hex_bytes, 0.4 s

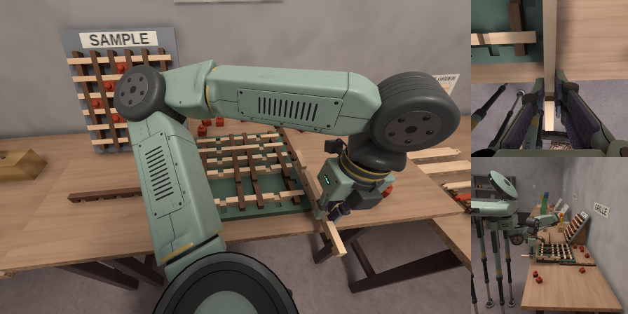R 191 358 175, 0 100 0, 100 0 8, 13. Base. Head -7 47. Camera 415, 0 73 68, 100 0 0

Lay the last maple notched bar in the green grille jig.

96150E6E67FB80AD8AF1D800800800800800
